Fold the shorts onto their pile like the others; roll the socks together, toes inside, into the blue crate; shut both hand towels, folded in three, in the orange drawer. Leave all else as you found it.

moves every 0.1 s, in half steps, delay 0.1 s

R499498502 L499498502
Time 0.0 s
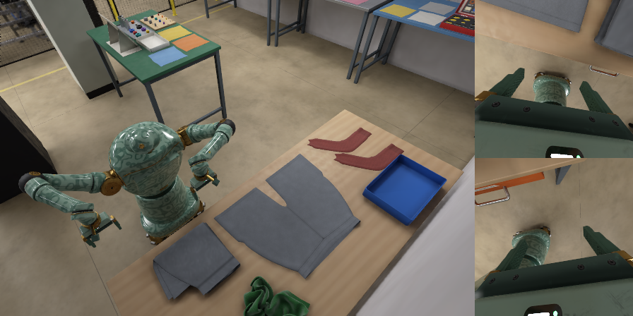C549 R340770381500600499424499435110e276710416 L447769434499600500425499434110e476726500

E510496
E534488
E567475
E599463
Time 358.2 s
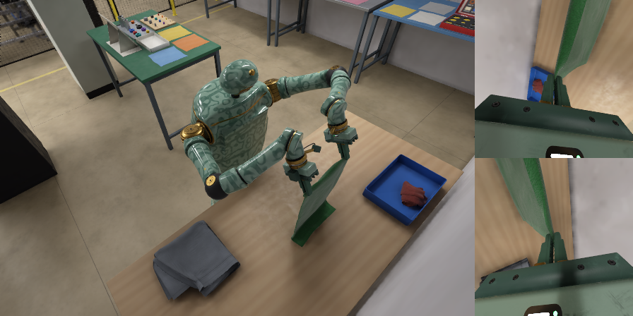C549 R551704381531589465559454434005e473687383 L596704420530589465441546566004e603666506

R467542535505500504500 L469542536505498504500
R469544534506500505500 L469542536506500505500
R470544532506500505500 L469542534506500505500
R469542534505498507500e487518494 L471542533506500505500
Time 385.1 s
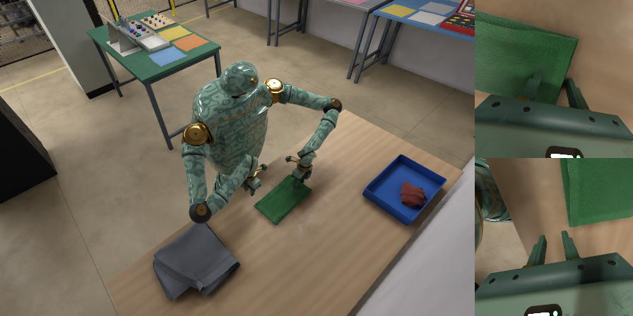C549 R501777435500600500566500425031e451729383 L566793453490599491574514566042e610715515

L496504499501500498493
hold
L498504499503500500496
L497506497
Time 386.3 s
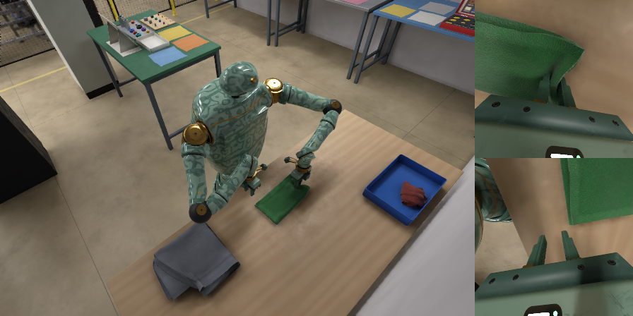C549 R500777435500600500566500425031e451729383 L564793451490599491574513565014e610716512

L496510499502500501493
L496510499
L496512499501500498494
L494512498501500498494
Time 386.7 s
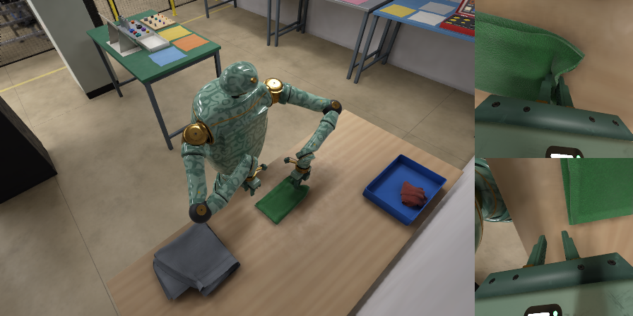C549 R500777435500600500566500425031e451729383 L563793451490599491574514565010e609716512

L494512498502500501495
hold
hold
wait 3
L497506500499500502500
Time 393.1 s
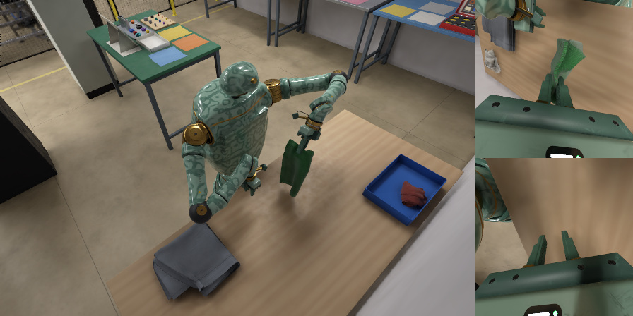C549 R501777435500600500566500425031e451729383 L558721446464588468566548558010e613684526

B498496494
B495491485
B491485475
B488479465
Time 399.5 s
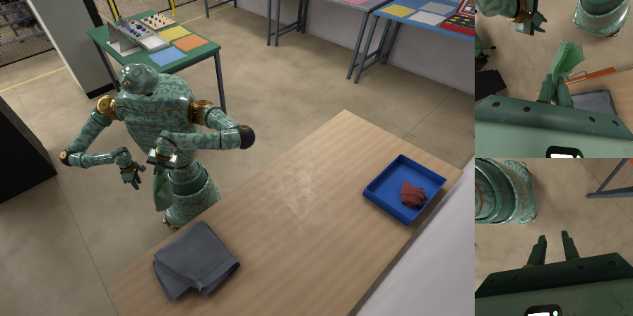C549 R354780454506599490498490401031e281733472 L402720428454589503589546498010e498683437

R517520448480478489500 L520494509503482493500
R521522448480478491500 L520494509503482493500
R525524447480478491500 L518496509501482496500
R530526448482478489500 L517496507501480496500
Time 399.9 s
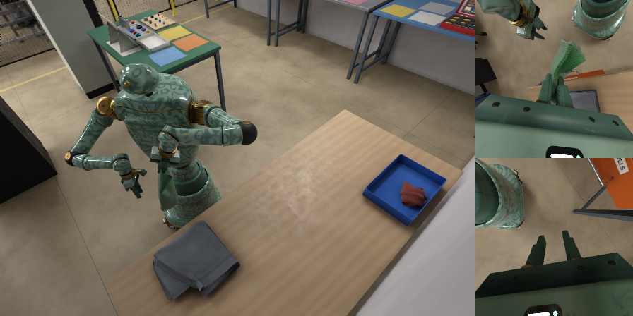C549 R358784443515596478513476404034e282740477 L406719429458591499590542510010e500680440

R534526449482478489500 L517496507503480493500
R536526451480478489503 L515496507503480493500
R540528452478478490500 L514496508501480494500
R542530452477480494500 L514494508501478494500
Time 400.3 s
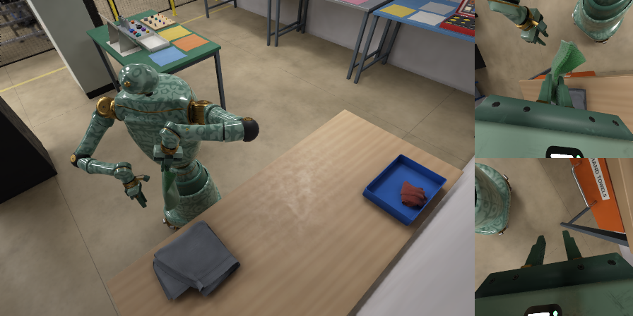C549 R365791432526591469526462411037e285745479 L410719431462592494589538524010e502678442

R544532452475482496500 L515496507501474494500
R548536449475484494500 L515496506499472494500
R552540446475484494500 L513496506499474494500
R553544444475482496500 L512496508501474494500
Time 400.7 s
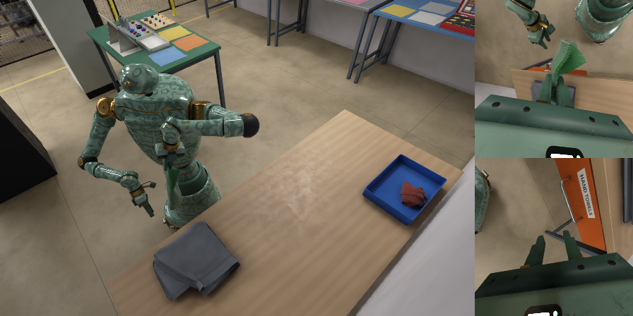C549 R375798420534584457536446423037e292751479 L413718432468594487585534541010e502674444

R553544444475482496500 L513496506501474494500
R552542448477486496500 L511496506499476494500
R545538456479488496500 L509496507499480496500
R535528466483490497500 L507498505499484496500
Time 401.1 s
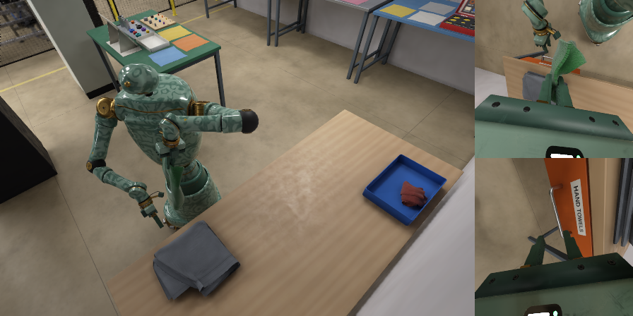C549 R385808409541575448543434438037e302755476 L415718433475595482578531555010e502670446

R525520477489492498500 L504498501500488498500e497484507
R514510489494496499500 L502498502
hold
hold
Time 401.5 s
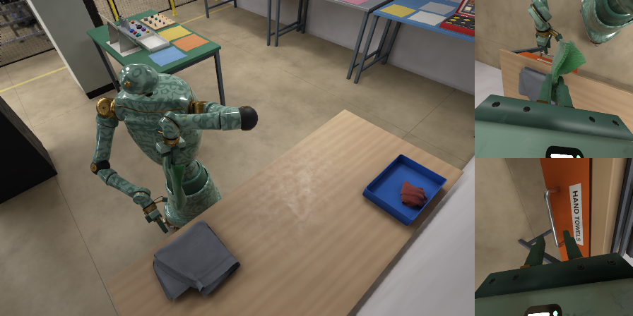C549 R390812404544571445545429445037e307757474 L416717434477595481574530560010e501667447

R500498500
hold
hold
hold
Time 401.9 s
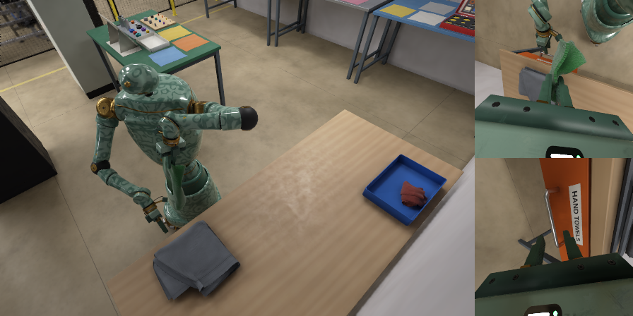C549 R390812404544571445545429445037e307757474 L416717434477595481574530560010e501667447

hold
hold
hold
hold
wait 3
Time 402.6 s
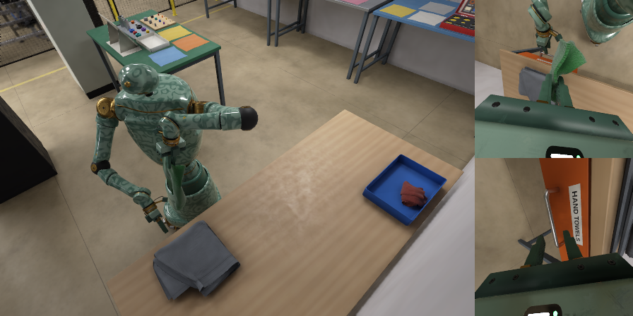C549 R390812404544571445545429445037e307757474 L416717434477595481574530560010e501667447

R500500500
R502502498
R505506495
R507510493
R508514490500502500497
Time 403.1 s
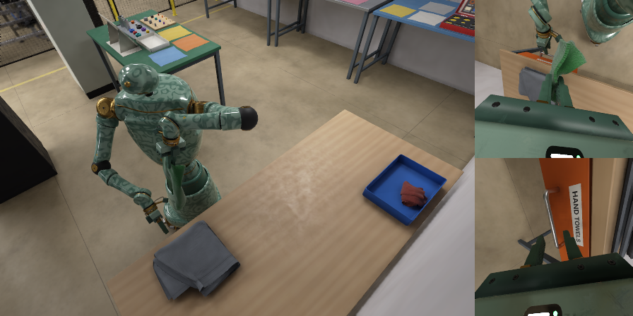C549 R390813403544571445545429445037e308757474 L416717434477595481574530560010e501667447

R512518486
R513520483
R513520483
R512520486
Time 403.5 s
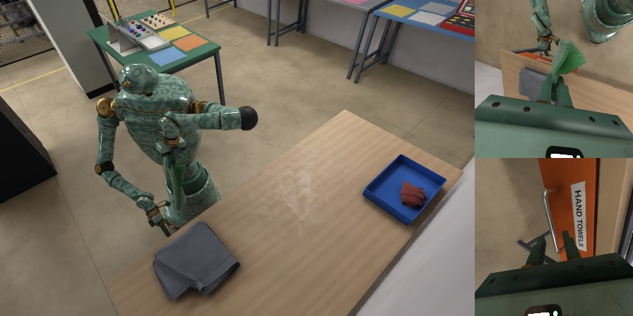C549 R393817400544571445544429445034e313758472 L416717434477595481574530560010e501667447

R512518488500502500500
R510516488
R508512490
R505508493
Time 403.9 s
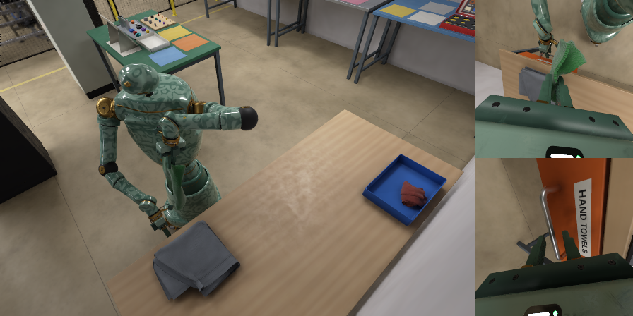C549 R395821397544571445543429444034e318758471 L416717434477595481574530560010e501667447

hold
hold
hold
R500500500500500500488
hold
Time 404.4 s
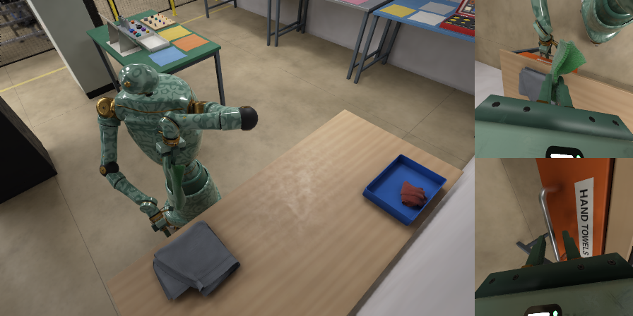C549 R396822397544571444544429444034e320758470 L416717434477595481574530560010e501667447

hold
hold
R500498500500500500489
hold
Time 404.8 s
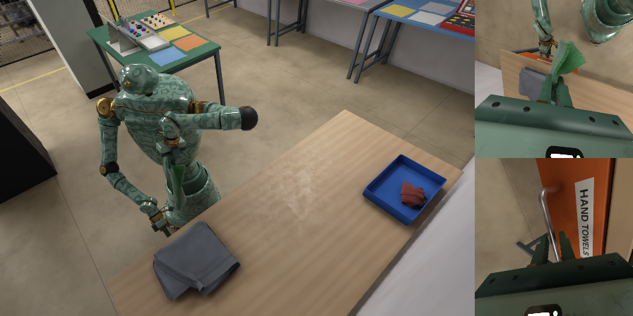C549 R396822397543571445544430444012e320758470 L416717434477595481574530560010e501667447

R500496500
hold
R500496500498500500494
R500496500498500500494
R500496500498500500494
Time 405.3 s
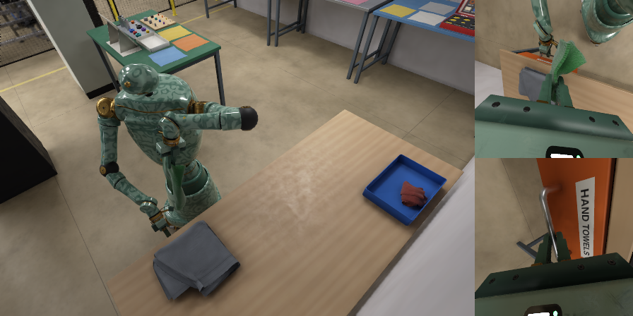C549 R396822397543571445544430444012e320758470 L416717434477595481574530560010e501667447

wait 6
R496496503
R495498507
R492498510
R488498514
R487498517
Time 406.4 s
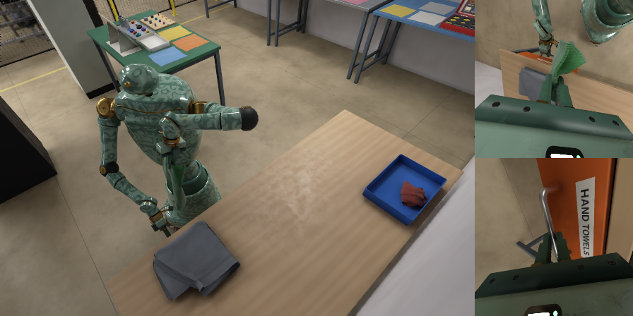C549 R395822397543571444543429444012e320758471 L417718433477595481574530560010e501667447

R489498516
R490498514
R490498514
hold
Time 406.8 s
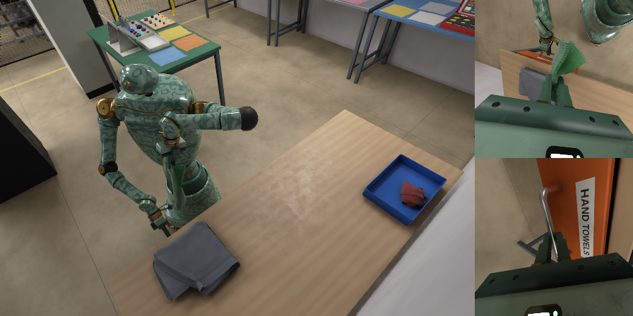C549 R394822399543571444543429444012e317759473 L416718434477595481574530560010e501667447

hold
hold
hold
hold
hold
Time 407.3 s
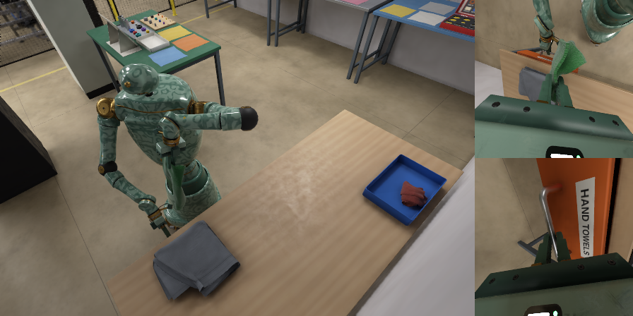C549 R393822400543571444543429444012e316759473 L416718434477595481574530560010e501667447

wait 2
R492498514
R485498521
R479498530
R472498537
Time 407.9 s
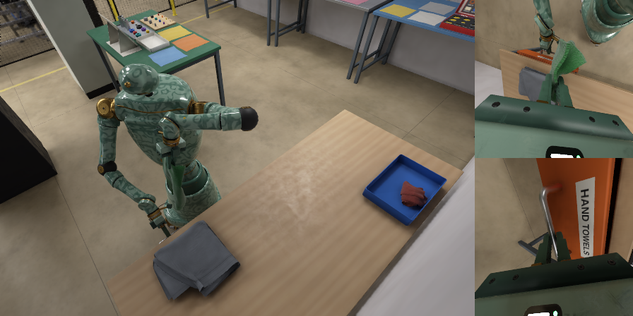C549 R392822401543571444543429444012e315760474 L416718433477595481574530560010e501667447

R467498544
R466498549
R464500549
R464500551
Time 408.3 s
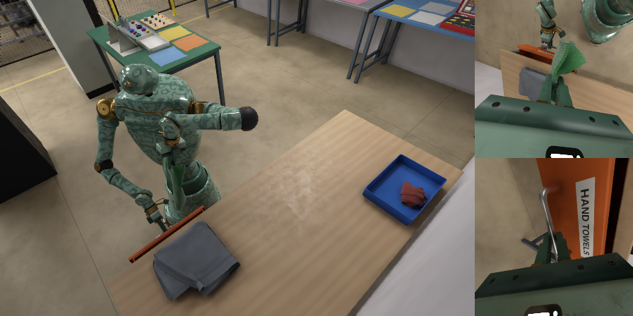C549 R386822409543571444543429444012e307761481 L416718433477595481574530560010e501667447

R464500551502498500500
R466500551
R466500551
R466500551
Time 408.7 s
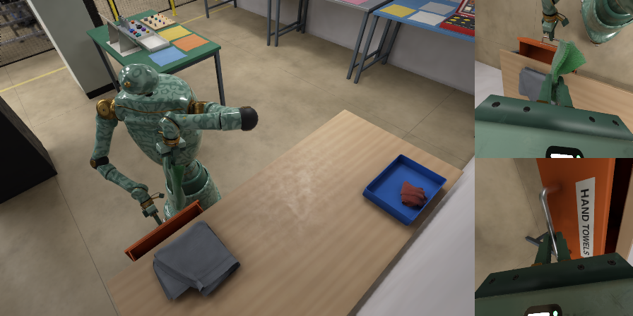C549 R378822418543571443544429444012e298762489 L416718434477595481574530560010e501667447

R469500546
R475500541
R481500532
R486500525
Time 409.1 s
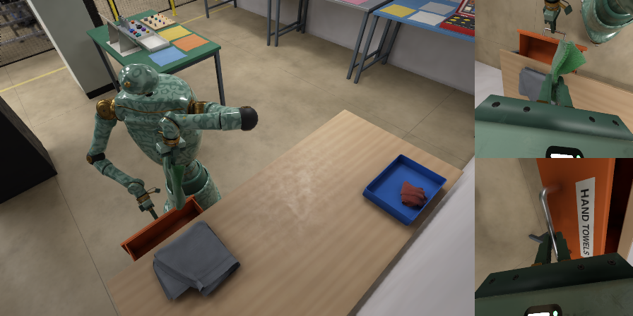C549 R371822427543570443544429445012e291761496 L416718434477595481574530560010e501667447

R493500517
hold
hold
R498500511
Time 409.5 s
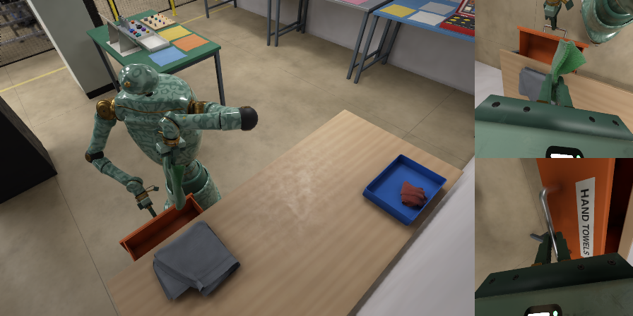C549 R370822429543571443544429445012e289760498 L416718434477595481574530560010e501667447

R494500513
R491500518
R487500520
R486500523
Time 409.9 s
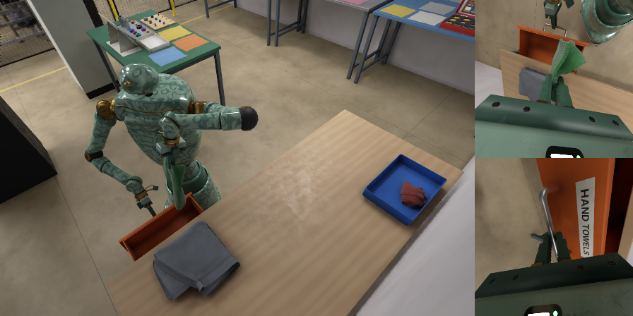C549 R368822431543571444544429445012e288760499 L416718434477595481574530560010e501667447

R487500520
R489500516502500500500
R492500514
hold
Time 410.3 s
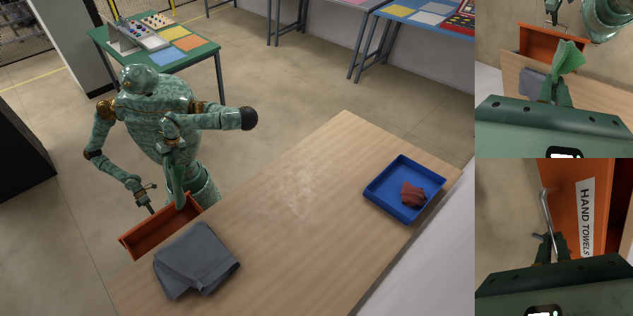C549 R366822434543571444544429445012e286759502 L416717434477595481574530560010e501667447

R497500507
R497500507
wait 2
R495500509
R494500511
R490500514
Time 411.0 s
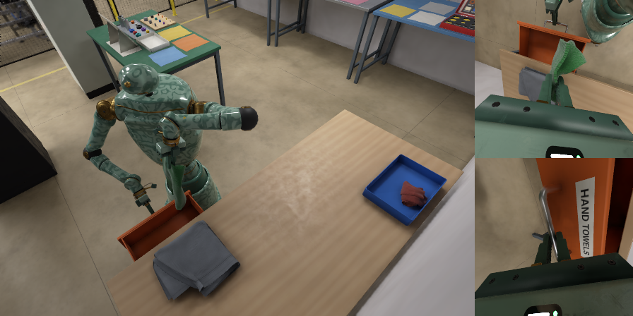C549 R366822434543571444544429445012e286759503 L416718434477595481574530560010e501667447

R489500516
R487500518
R489500518
R491500516
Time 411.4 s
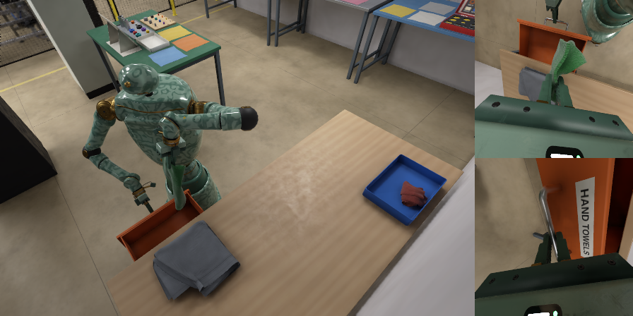C549 R364822436543570444544429445012e284758505 L416717434477595481574530560010e501667447

R492500512
R495500509
hold
hold
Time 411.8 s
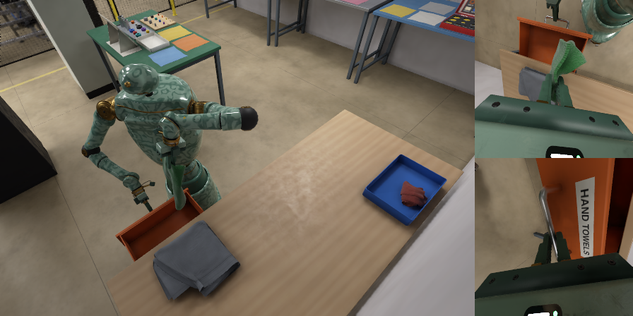C549 R363822438543571444544429445012e283758506 L416717434477595481574530560010e501667447

R495500509
R492500512
R491500516
R489500518
R487500518
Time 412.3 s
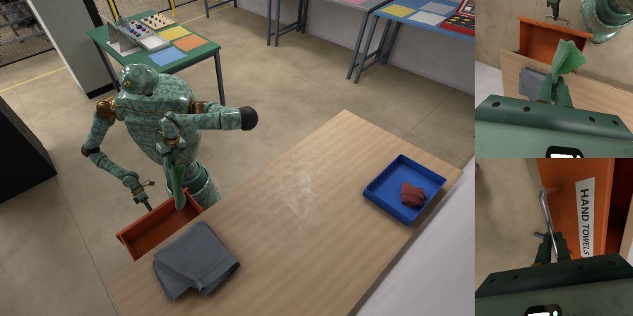C549 R362822439543571444544429445012e282757507 L416717434477595481574530560010e501667447

R487500518
R489500516
R490500514502500500500
hold
